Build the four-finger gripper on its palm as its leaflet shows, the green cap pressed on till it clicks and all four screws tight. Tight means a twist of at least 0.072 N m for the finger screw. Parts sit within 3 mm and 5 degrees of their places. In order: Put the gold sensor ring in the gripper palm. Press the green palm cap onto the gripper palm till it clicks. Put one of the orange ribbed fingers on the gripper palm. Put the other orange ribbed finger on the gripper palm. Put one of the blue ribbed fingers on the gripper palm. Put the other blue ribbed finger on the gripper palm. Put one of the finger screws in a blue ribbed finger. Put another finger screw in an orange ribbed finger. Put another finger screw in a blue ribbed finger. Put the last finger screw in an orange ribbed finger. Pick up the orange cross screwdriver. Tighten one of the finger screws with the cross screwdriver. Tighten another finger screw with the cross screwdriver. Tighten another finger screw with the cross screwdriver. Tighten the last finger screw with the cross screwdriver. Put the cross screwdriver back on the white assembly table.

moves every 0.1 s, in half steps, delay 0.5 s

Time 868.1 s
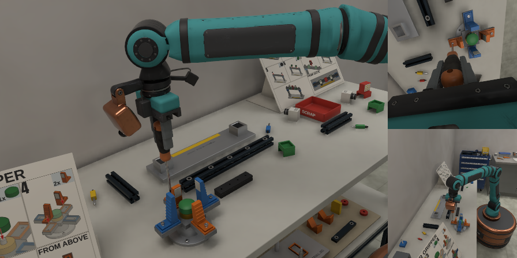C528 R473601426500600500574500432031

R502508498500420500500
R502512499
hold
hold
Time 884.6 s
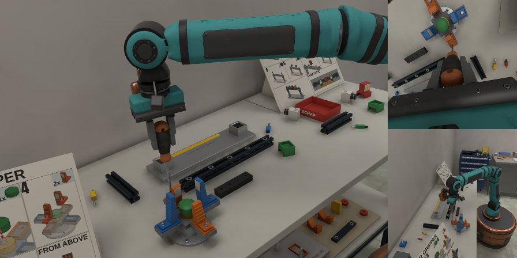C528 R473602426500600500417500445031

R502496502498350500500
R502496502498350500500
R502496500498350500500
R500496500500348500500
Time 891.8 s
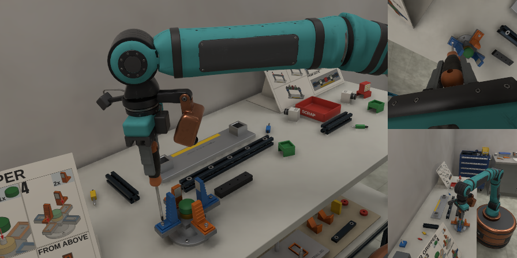C528 R469600401500600500516500599031

R502504500500544500500
R502502500500588500500
R502502502500622500500
R503502501500640500500
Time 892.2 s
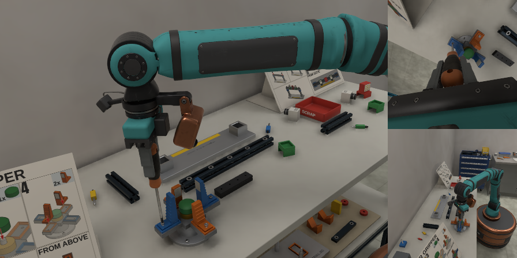C528 R469602401500600500516500599031

R503502501500648500500
R503500500498650501500
R504500501499650502500
R504500500499650502500
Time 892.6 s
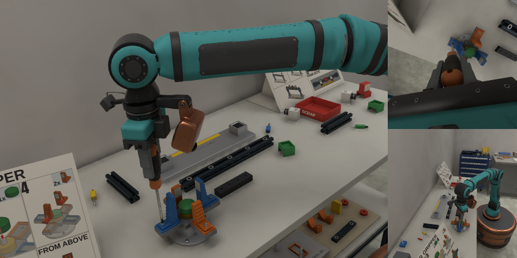C528 R469602401500600500541500591031

R504500501499650502500
R504500500500650500500
R504500499500650500500
R504500499500650500500
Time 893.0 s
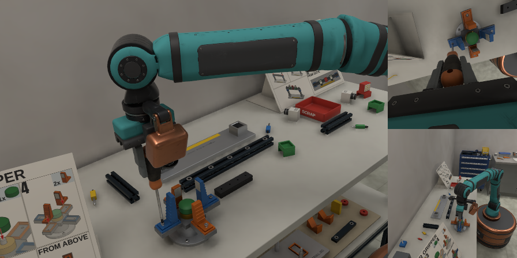C528 R469602401500600500593500536031

R503500498500650500500
R504500499500650500500
R504500498500650500500
R503500497499650502500
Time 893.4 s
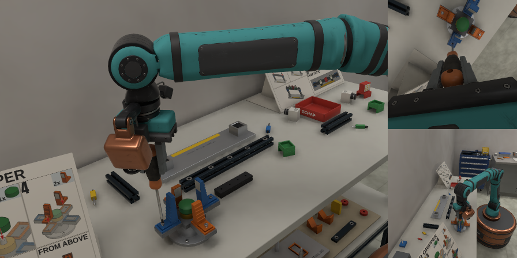C528 R469603402500600500591500458031

R505500497500650500500
R504500496500650500500
R504500497500652500500
R503500497500652500500
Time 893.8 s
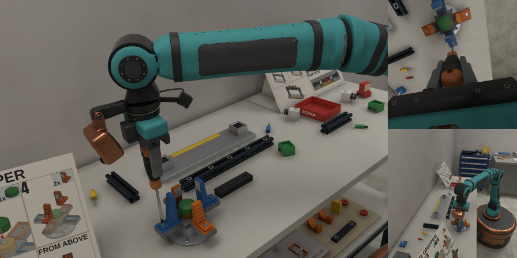C528 R469603402500600500533500406031

R501500497500650500500
R501500499500650500500
R501500498500650500500
R501500498500650500500
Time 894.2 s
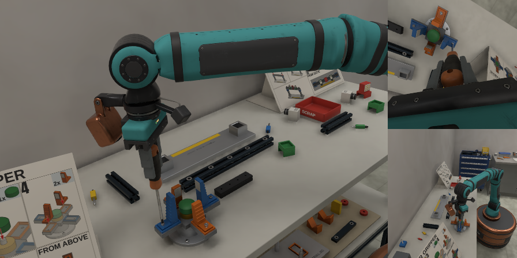C528 R469603401500600500455500411031

R500500498500650500500
R500500498500650500500
R502500500500650500500
R502500499500650500500
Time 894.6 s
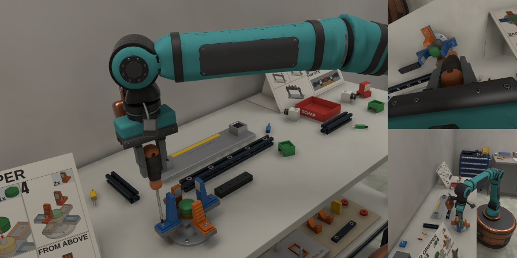C528 R469603401500600500404500471031

R503500500500630500500
R501500501500588500500
R502500501500548500500
hold
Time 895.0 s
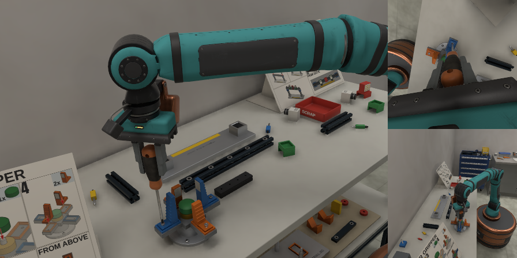C528 R469603401500600500413500549031

R503500499
hold
hold
hold
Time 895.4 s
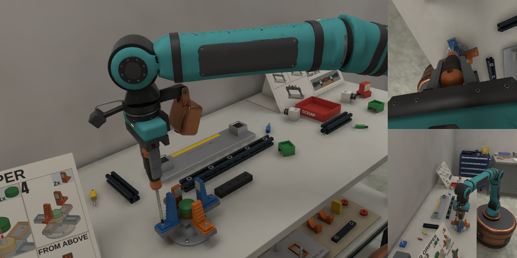C528 R469603401500600500459500591031

R503494499
R503488499500492500500
R503486499500454500500
R504486500499410502500
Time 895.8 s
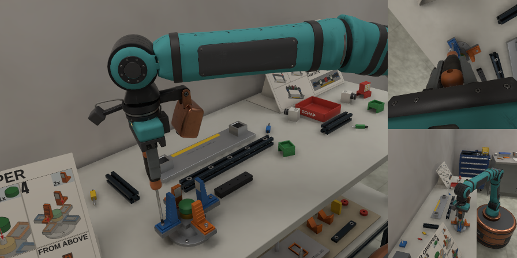C528 R469603401500600500464500593031

R504492500499376502500
R504494500500360500500
R506496500500354500500
R504496499501352502500
R504496500501350502500
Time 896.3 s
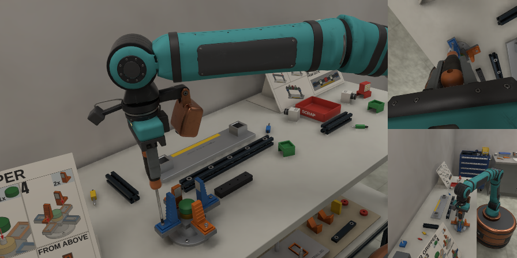C528 R469602401500600500454500589031

R504496499501350502500
R504496500500350500500
R504496501500350500500
R504496501500350500500
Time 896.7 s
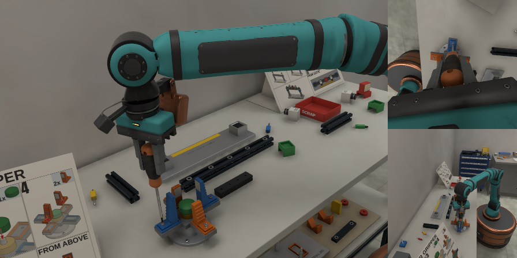C528 R469601401500600500406500535031

R503496502499350502500
R504496501499350501500
R503496500501350502500
R503496501501350502500
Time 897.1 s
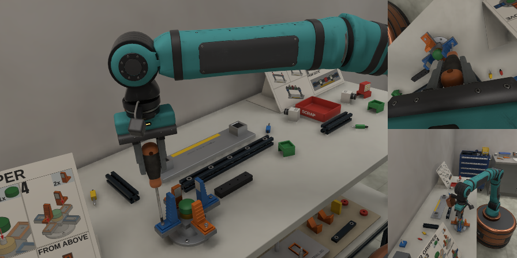C528 R469601401500600500410500457031

R502496500500350500500
R502496500500350500500
R502496500500350500500
R502496501500350500500
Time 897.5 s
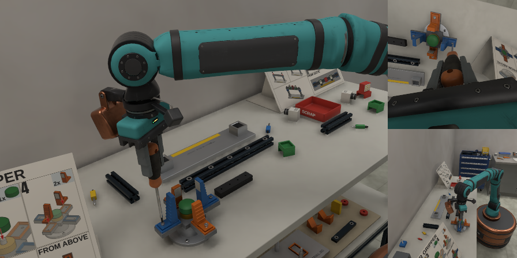C528 R469601401500600500469500405031

R502496501500350500500
R501496501500350500500
R502496499500350500500
R502496499500350500500
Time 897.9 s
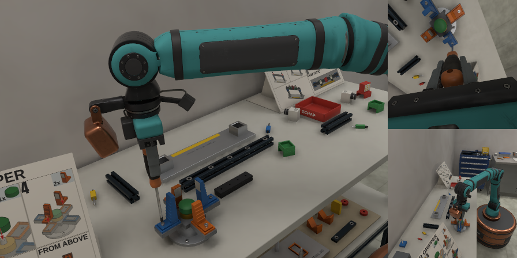C528 R469601401500600500547500412031

R502496498500352500500
R502502498500386500500
R502510499500430500500
R503512499
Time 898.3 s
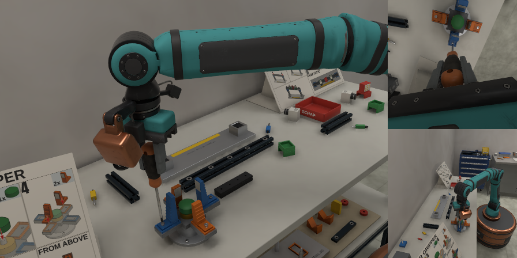C528 R469601402500600500596500473031

hold
R503502499500496500500
hold
hold
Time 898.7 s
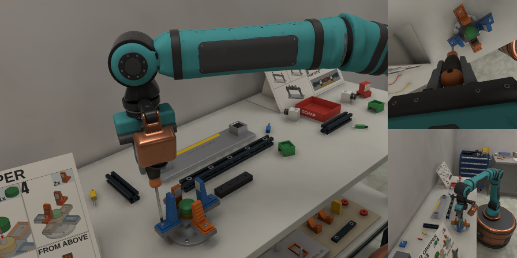C528 R469602401500600499590501544031

hold
R503502499500544500500
R503502499500590500500
R503502499500628500500
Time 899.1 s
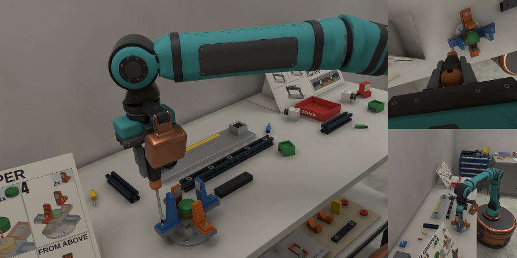C528 R469603402500600500586500551031

R504502500500644500500
R504502501500650500500
R504502500500652500500
R504502499500652500500
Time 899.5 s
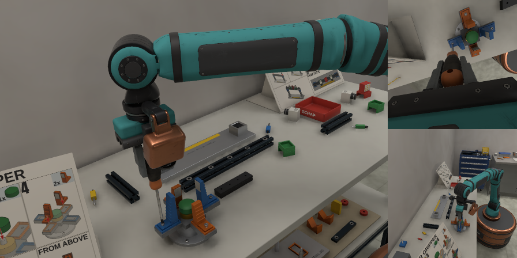C528 R469603402500600500593500537031

R504502498500652500500
R504502499500652500500
R504502499500652500500
R504502498500652500500
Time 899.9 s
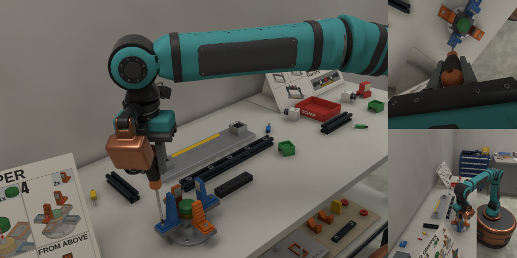C528 R469603402500600500592500461031

R505502498500654500500
R505502497500654500500
R504502498500654500500
R503502497500652500500
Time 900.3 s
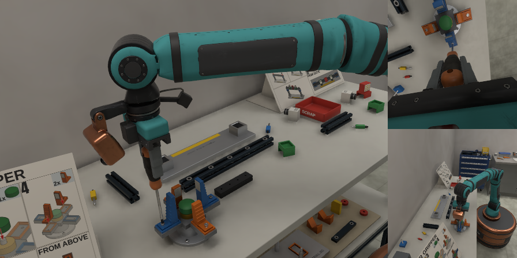C528 R469603402500600500536500407031

R503502496500652500500
R502502496500652500500
R501502499500652500500
R501502498500652500500
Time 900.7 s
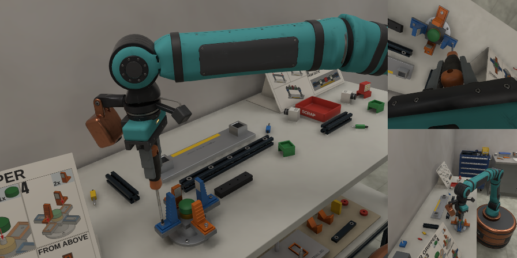C528 R469603401500600500457500410031

R501502498500652500500
R500502498500654500500
R500502500500654500500
R500502500500652500500
